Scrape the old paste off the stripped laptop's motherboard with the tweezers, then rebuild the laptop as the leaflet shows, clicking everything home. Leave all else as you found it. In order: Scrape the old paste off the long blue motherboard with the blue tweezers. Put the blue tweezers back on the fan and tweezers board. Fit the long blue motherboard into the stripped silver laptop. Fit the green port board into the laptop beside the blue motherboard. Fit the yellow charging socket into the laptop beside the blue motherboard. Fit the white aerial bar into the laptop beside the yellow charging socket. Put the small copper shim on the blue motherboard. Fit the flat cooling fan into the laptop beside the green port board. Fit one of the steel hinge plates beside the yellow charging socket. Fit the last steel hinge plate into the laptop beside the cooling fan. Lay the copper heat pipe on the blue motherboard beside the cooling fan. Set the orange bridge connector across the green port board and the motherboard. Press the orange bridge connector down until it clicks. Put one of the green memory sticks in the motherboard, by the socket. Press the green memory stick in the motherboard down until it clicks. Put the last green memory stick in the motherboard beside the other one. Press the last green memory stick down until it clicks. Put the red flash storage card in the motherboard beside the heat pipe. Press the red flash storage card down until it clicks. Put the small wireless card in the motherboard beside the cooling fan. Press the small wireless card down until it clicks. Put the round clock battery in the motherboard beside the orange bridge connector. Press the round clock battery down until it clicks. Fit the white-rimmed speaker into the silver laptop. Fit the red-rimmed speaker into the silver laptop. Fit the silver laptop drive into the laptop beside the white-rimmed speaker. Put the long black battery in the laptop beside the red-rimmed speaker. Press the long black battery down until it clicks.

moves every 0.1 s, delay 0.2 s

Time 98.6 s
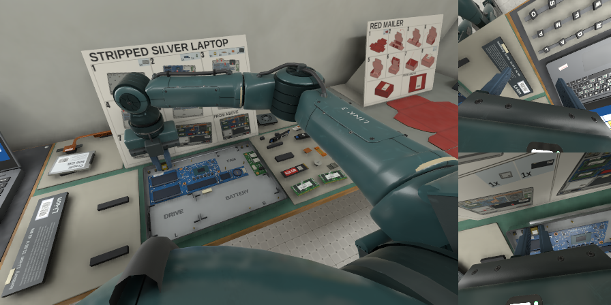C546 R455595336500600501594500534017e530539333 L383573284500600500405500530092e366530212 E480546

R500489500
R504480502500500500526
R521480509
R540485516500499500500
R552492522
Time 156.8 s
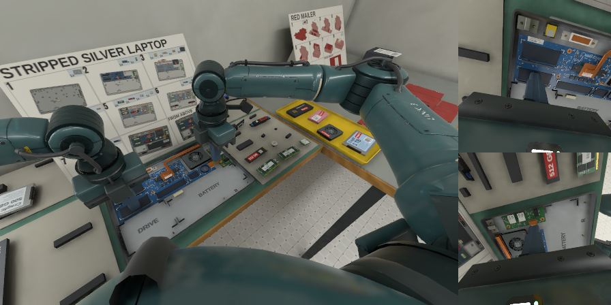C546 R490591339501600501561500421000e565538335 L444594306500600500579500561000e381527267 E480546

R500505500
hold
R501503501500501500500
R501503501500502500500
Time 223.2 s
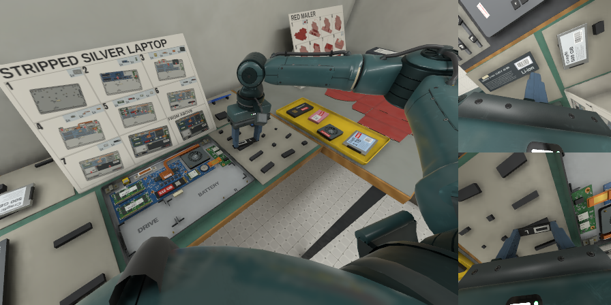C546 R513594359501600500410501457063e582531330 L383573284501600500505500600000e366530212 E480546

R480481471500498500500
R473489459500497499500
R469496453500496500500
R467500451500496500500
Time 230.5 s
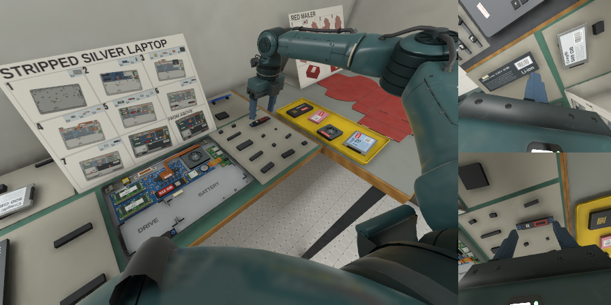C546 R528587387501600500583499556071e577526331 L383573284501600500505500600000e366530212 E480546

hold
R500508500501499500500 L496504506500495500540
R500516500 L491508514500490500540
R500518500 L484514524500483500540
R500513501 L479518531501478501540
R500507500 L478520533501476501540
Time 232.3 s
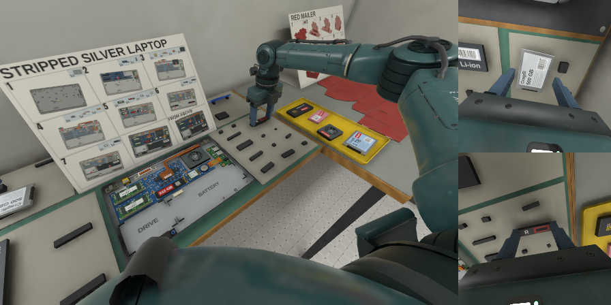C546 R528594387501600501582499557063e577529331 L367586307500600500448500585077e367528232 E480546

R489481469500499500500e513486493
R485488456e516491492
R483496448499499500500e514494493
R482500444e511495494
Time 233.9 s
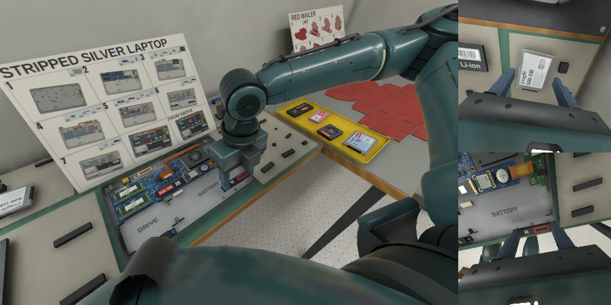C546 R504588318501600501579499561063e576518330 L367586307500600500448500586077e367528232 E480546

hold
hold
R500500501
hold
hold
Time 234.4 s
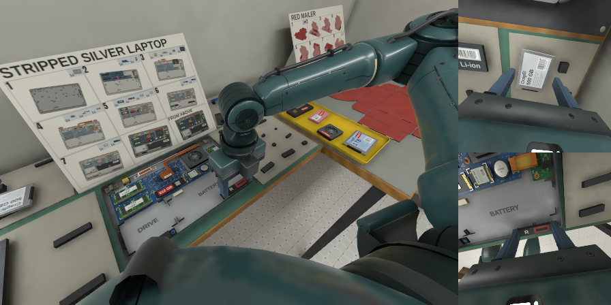C546 R504591317501600501579499561063e576520330 L367586307500600501448500586077e366528232 E480546

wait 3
R500501500500499501500
R500503501
R500505501500499500500
R500505500
R499505500
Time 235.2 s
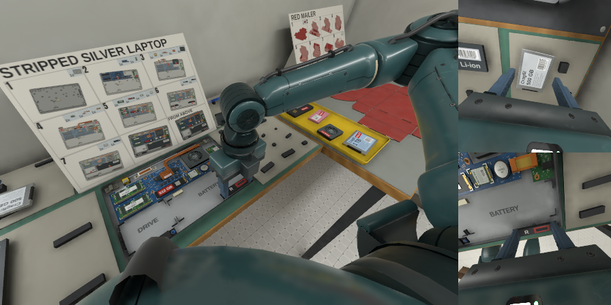C546 R504592317500600501579500561063e576521330 L367586307500600501448500585077e366528232 E480546

R500506500
R500507500
hold
hold
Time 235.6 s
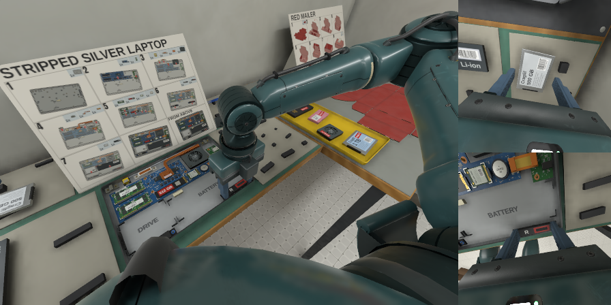C546 R504593317501600501579498562063e575521331 L367586307500600501448499585077e366528232 E480546

R500498500
R500491499
R500492500
hold
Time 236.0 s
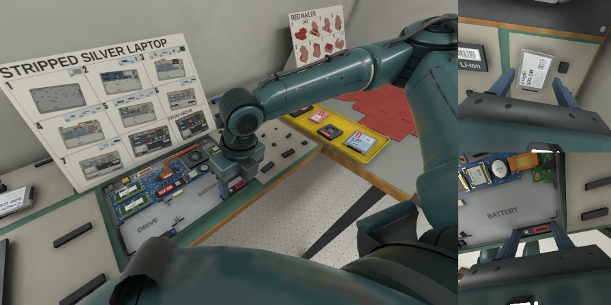C546 R504593317500600501579500562063e576522331 L367586307500600500448500586077e366528232 E480546

hold
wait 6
R500501500
R500502500
R500504500
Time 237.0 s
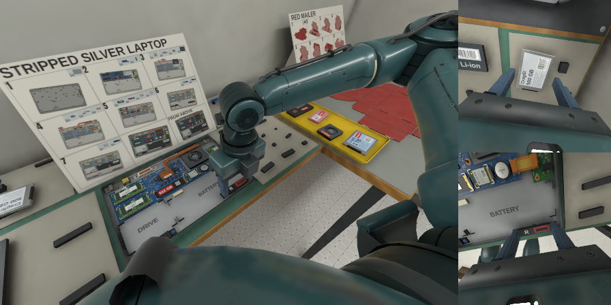C546 R504591317500600501579499562063e576521330 L367586307500600501448500586077e366528232 E480546

R500506500
R500506500
R500505500
hold
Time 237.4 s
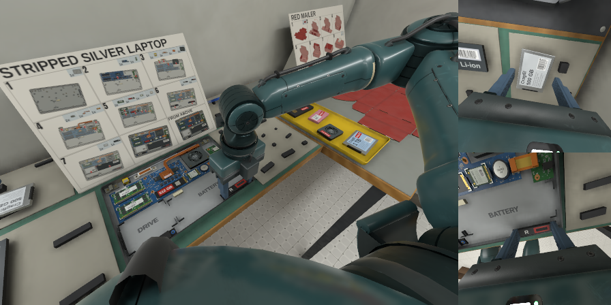C546 R504593317500600501579499562063e576522331 L367586307500600501448500586077e367528232 E480546

hold
R500502499500499500500
hold
R501502500500500500500
R501502500
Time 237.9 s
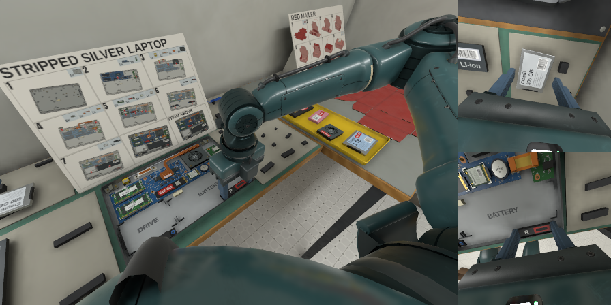C546 R503594317500600501578499562063e576522331 L367586307500600501448500586077e366528232 E480546

L500501500
R500501500 L500508500
R500500500500500500510 L500516500
R500500500500500500504 L500517499
L500513500
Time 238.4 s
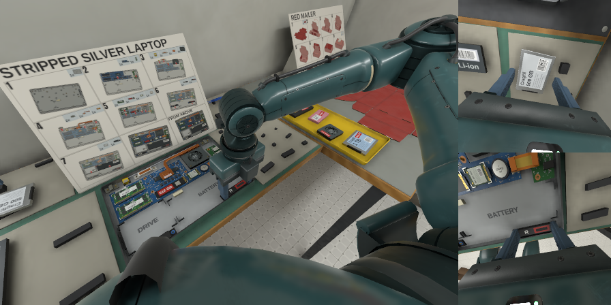C546 R503594317500600501578499562064e576522331 L367588307500600501448499586077e366529232 E480546

L500507500
hold
hold
R501499500 L500500500501500500481
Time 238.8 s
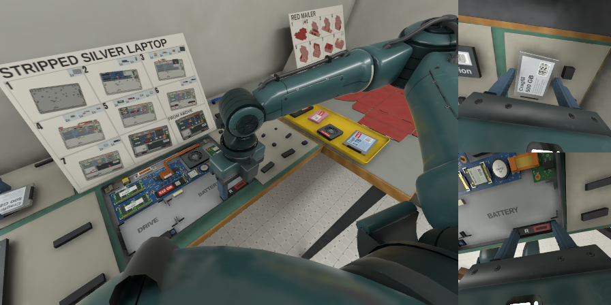C546 R504594317500600501578499562067e576522331 L367593307500600500448500585077e366530232 E480546

R501490500
R504479502500502500500
R519475510500510500500e526489488
R537478520500519500500e544494479
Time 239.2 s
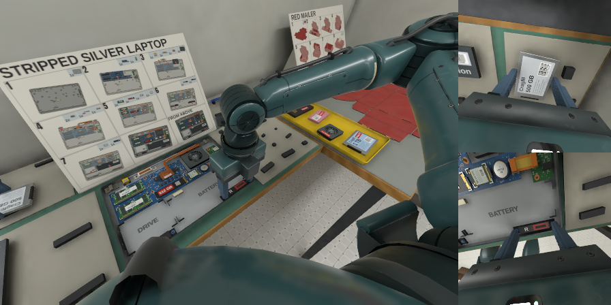C546 R504591317500600501579499562067e576521330 L367593307500600501448499585069e366530232 E480546

R549482526499524500500e554501471
R553485528499527500500e552507467 L500498500
R554486529500528500500 L500489499500501501500
R554486530500527500500 L503480497500504501500
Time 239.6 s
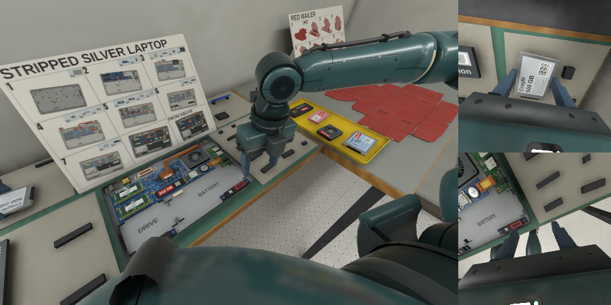C546 R520582326500600501593500537067e592519322 L367593307500600501448499585069e366530232 E480546

R553487529500526500500 L512480485500517500500
R550487528500526499500 L522485471499530499500
R542489523500522499500 L528492462499539500500
R534491519500517499500 L531497460499542500500
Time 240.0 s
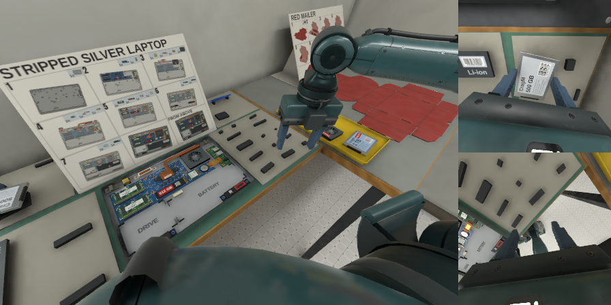C546 R543576338499600500600501498067e610525307 L371587302499600501464499593069e366529229 E480546

R524494514500512499500 L533500464499543499500
R515496509500508500500 L535500470499543499500
R507499504 L539500480499544499500
L543500490499544499500e500495507
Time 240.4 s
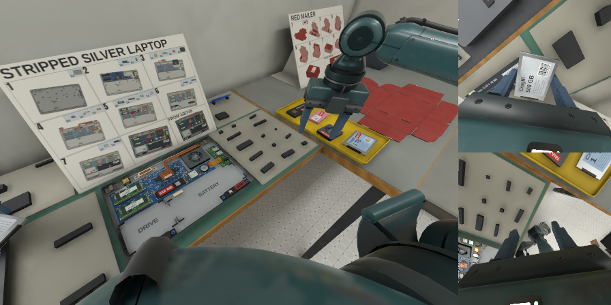C546 R556573345500600500597500475067e616529300 L384585287500600501524499597069e366532215 E480546

R500500500500500499500 L547500500499543500500e499490523
L549500508500543500500e500488535
L549500511500543499500
L550500512500543499500
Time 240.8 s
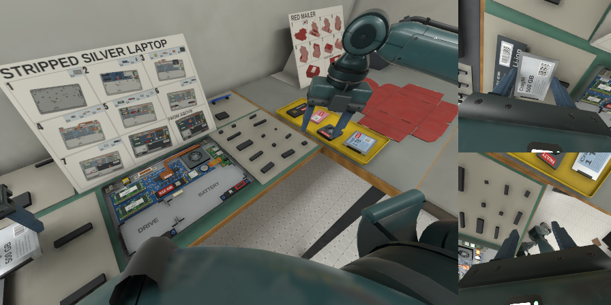C546 R558573345500600500596500473067e616529300 L403585284499600500578500562069e366530217 E480546

L550500512500543499500
L550500512500543500500
L550500512500543500500e517491553
L550500512500543499500e522491552
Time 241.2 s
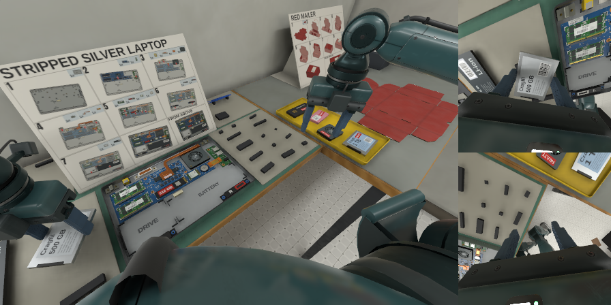C546 R558572345500600500596500473067e616529300 L424585289500600500600500503069e368526237 E480546

L548500512500541499500e526492549
L545501511500539500500
L538504510500532500500
R500500501 L529509507500525499500
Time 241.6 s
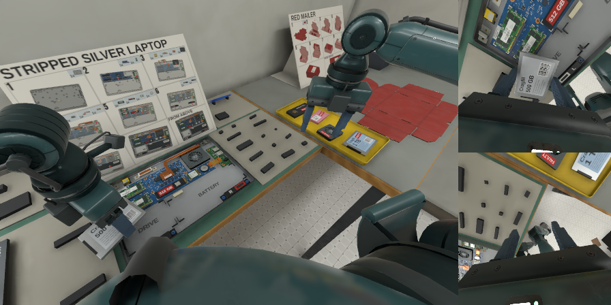C546 R558573345500600500596500473067e616529300 L445586294499600500582501443069e377522259 E480546

L516512503500514499500
L505511501
L500507500
L500503500501500500500
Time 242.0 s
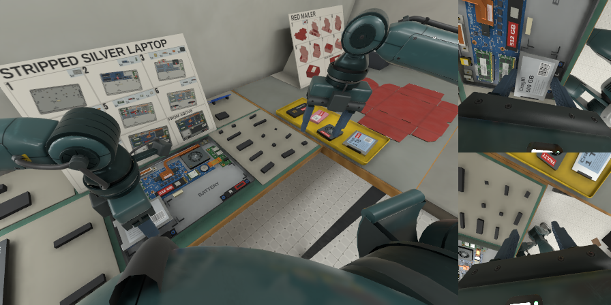C546 R558573346500600500596500473067e616529300 L456589296499600500561500421069e386524272 E480546

L500500500
L500499500500500500500
hold
hold
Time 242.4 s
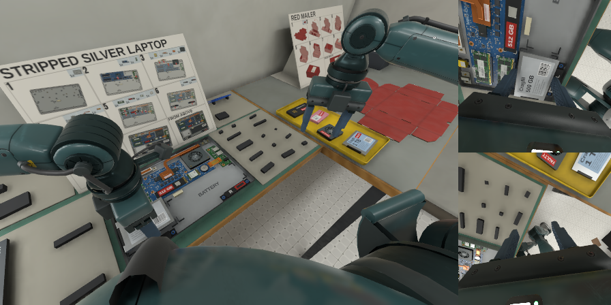C546 R558573346500600500596500473067e616529300 L456591296499600501561501421069e386525272 E480546

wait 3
L500501501
L500503501
L500505500
L500505500
L500505500
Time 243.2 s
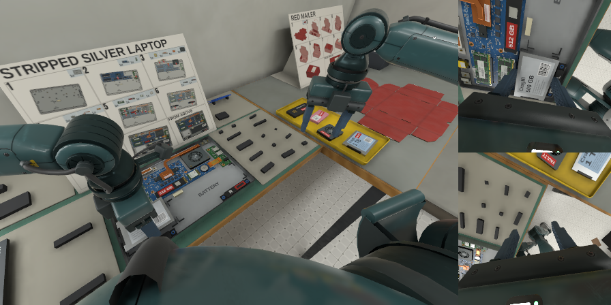C546 R558573346500600500596500473067e616529300 L456592297499600500561501421069e386525272 E480546

L500504500
hold
L499502500
hold
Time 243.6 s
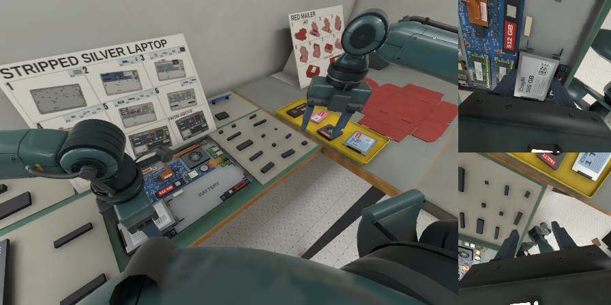C546 R558573346500600500596500473067e616529300 L456593297500600500561500421069e386527272 E480546

hold
L499501500
L499501500500500501510
L500501500500500501504
L500501500
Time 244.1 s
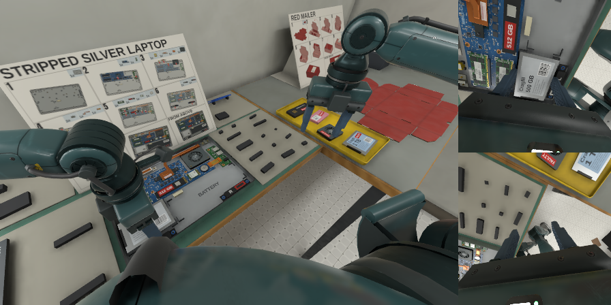C546 R558573346500600500596500473067e616529300 L456593297500600500561500421069e386527272 E480546

L500501500501500500500
L500499500
L499492499
L496484498500497500492
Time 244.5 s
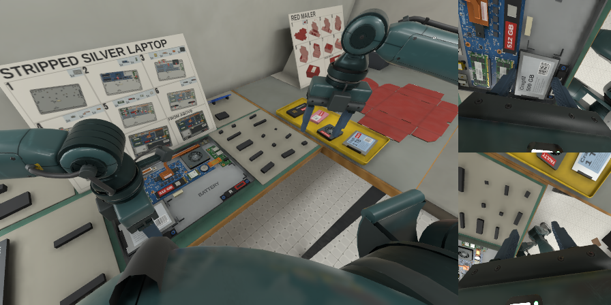C546 R558573346500600500596500473067e616529300 L455593297500600500561500421073e386527272 E480546

L481483490500485500500
L464488481500473500500e474492461
L453494475500466500500
L450498472500463500500
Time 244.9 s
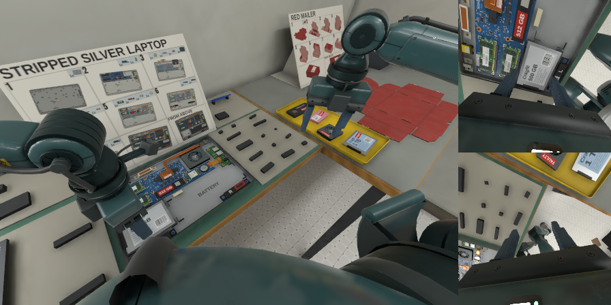C546 R557573346500600500596500473067e616529300 L450587294500600500572500431065e383524268 E480546

L449500471499461501500
L449500472499461501500
L449500472499461501500
L449500472500462500500
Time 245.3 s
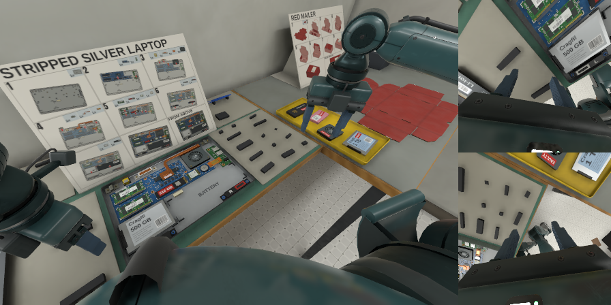C546 R558573346500600500596500473067e616529300 L429586282500600500598500479065e369526242 E480546

L451500473500464500500
L455500475499466501500
L463500480499472501500
L471501485500478501500
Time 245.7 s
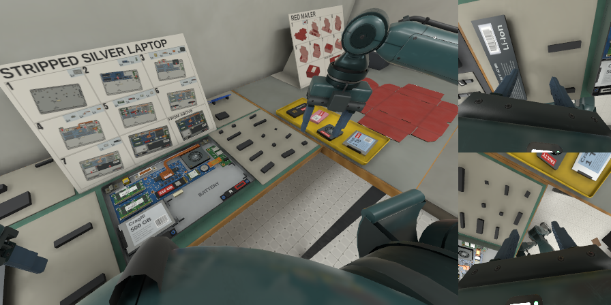C546 R558573346500600500596500473067e616529300 L408586270501600500594499534065e366533210 E480546

L480502490500485501500
L488502494500491500500
L494502497
hold
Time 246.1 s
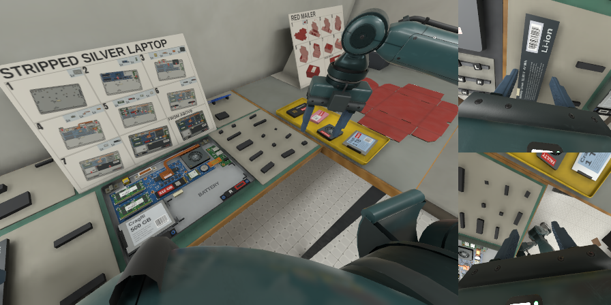C546 R558573346500600500596500473067e616529300 L397587264500600500580500560065e370537195 E480546

L500500500
hold
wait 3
L501508501
L501516501
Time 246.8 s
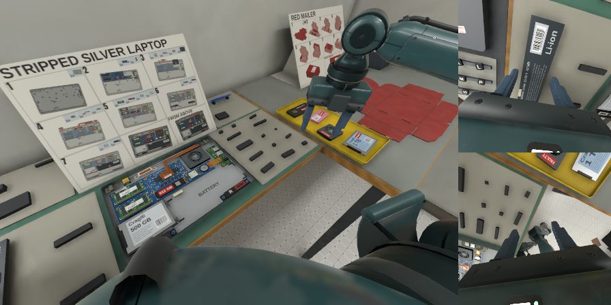C546 R558573346500600500596500473067e616529300 L396587264500600500579499561065e370537193 E480546

L501517500
L500513500
L500507500
hold
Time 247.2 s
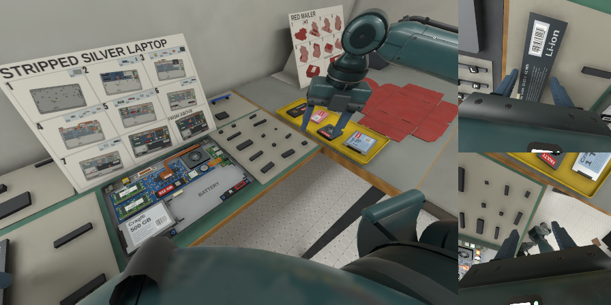C546 R558573346500600500596500473067e616529300 L396592264500600500579499561065e370537193 E480546

hold
L500500500499500500481
hold
L500500500
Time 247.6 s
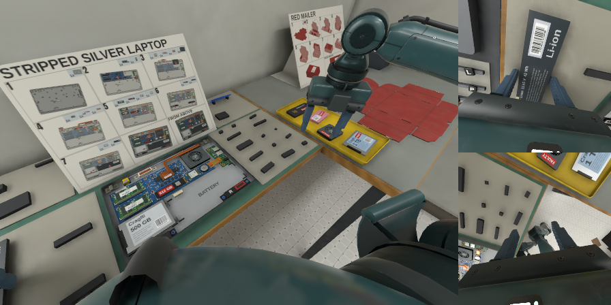C546 R558573346500600500596500473067e616529300 L396594264500600500579499561065e370537193 E480546

hold
L500498500
L500490500
L503482502500501500500
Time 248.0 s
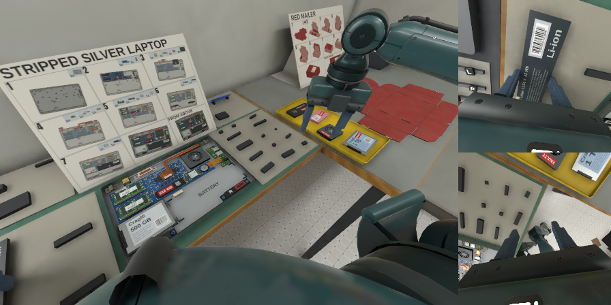C546 R558573346500600500596500473067e616529300 L396594264500600499579500561057e370537194 E480546

L517480511500508500500
L533484520500517500500
L544491527500522500500e489481558
L550497530501525500500
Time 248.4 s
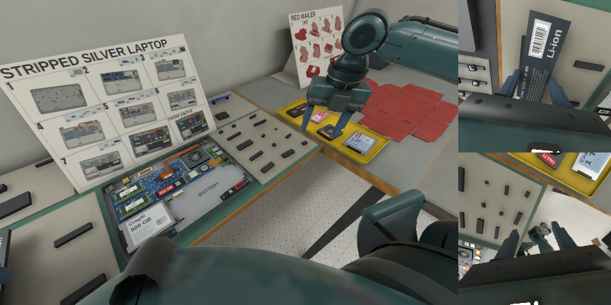C546 R558572346500600500596500473067e616529300 L401587267500600500584500555057e369536198 E480546

L551499531501526500500
L552500531500526499500
L552500531500526499500e517484575
L552500531500526499500
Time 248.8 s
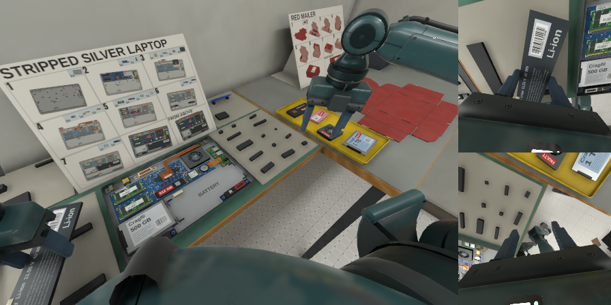C546 R558573346500600500596500473067e616529300 L422586280499600500598501520057e366528226 E480546

L552500531500526500500
L552500531500526499500
L552500532501526499500e539496555
L551499532501526499500e542497549
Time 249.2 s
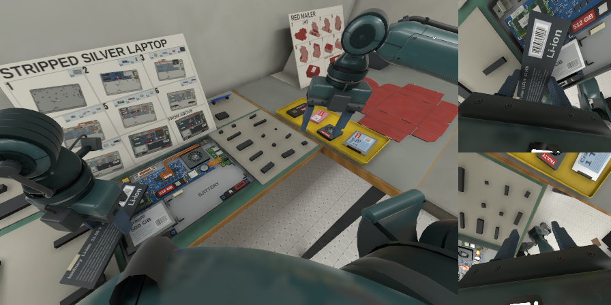C546 R558573346500600500596500473067e616529300 L444586293499600499598501482057e376523257 E480546

L551499532501526499500e545500544
L551500532500526499500e546503539
L549500531500525499500
L545501528501523500500
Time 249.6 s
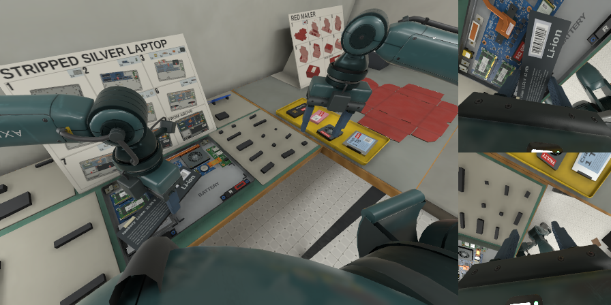C546 R558573346500600500596500473067e616529300 L466586306499600500584500446057e394522279 E480546

L536506523501518500500
L525511517501513499500
L512513509
L504511504500502499500
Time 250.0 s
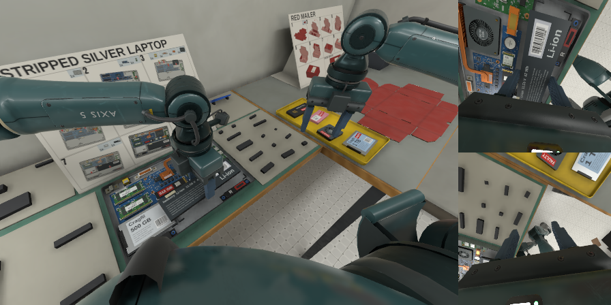C546 R557573346500600500596500473067e616529300 L483588316498600500564501423057e413524291 E480546

L500507501
hold
hold
hold
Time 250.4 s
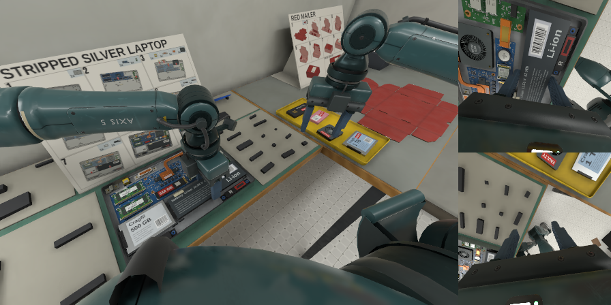C546 R558573346500600500596500473067e616529300 L485592318500600500561500421057e416528293 E480546

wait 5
L500500501501500500500
L500501502
L500503501
L500505500
L500506500
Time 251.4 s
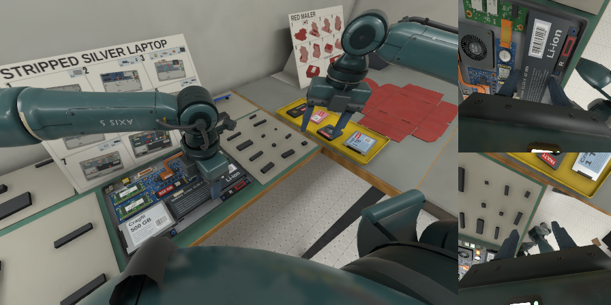C546 R558573346500600500596500473067e616529300 L485592318500600501561501421057e416528293 E480546

L500505500
hold
hold
L500501500500500500500
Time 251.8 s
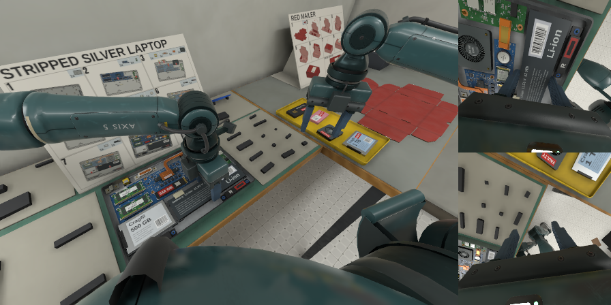C546 R558573346500600500596500473067e616529300 L485595318499600501561501421057e416529293 E480546

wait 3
L500501500501500500510
L500501500501500500504
L500499500
L500494500
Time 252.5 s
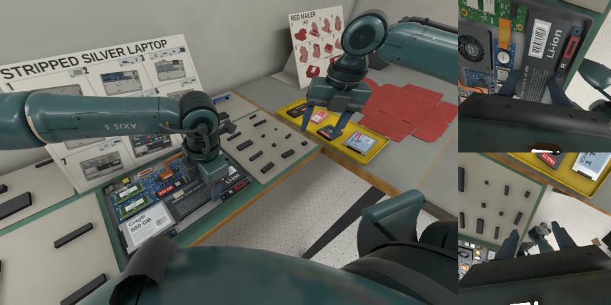C546 R558573346500600500596500473067e616529300 L485595318499600501561501421060e416529293 E480546

L500490500
L500492500
hold
hold
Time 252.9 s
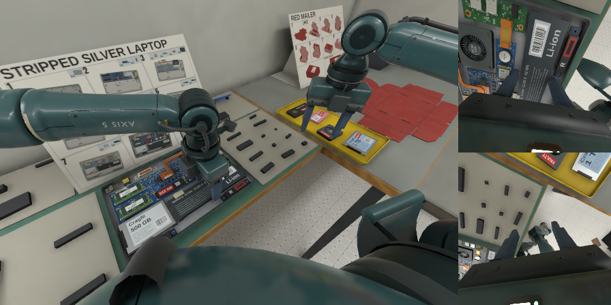C546 R558573346500600500596500473067e616529300 L485593318499600501561502421061e416528293 E480546

L500500500499500500469
hold
hold
hold
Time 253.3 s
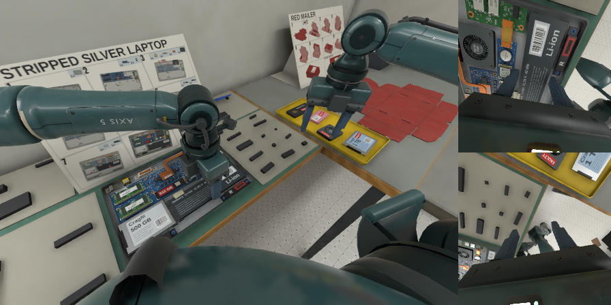C546 R558573346500600500596500473067e616529300 L485592318499600500561501421053e416527293 E480546

hold
hold
L500501500
L501504501
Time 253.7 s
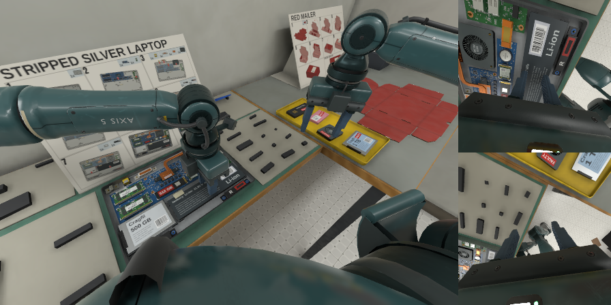C546 R558573346500600500596500473067e616529300 L485592318499600500561501421030e416527293 E480546

L501506501
L501504501
L501501500501500499500
hold
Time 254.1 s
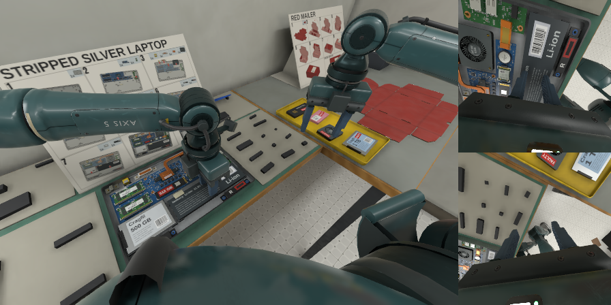C546 R558573346500600500596500473067e616529300 L485593318499600500561501421030e417528293 E480546

L500501500500500500500
hold
hold
L500506500
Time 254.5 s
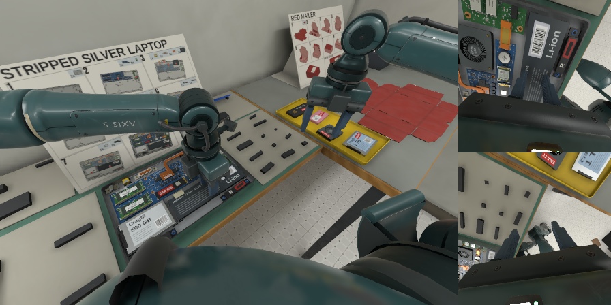C546 R558573346500600500596500473067e616529300 L486593318499600501561501421030e416528293 E480546

L500510500
L500514500
L500517500
L500518500
R500501501
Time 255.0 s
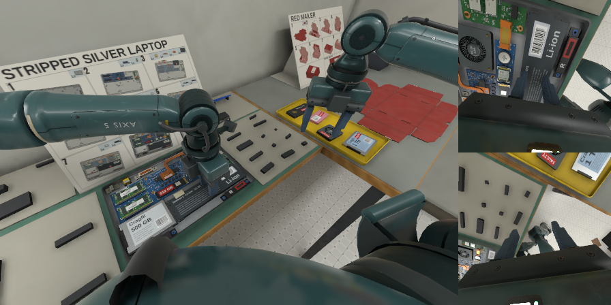C546 R558573346500600500596500473067e616529300 L486594319500600501561501421030e416529293 E480546

hold
hold
L500508500
L500498500500498501500
L497487499500491500500
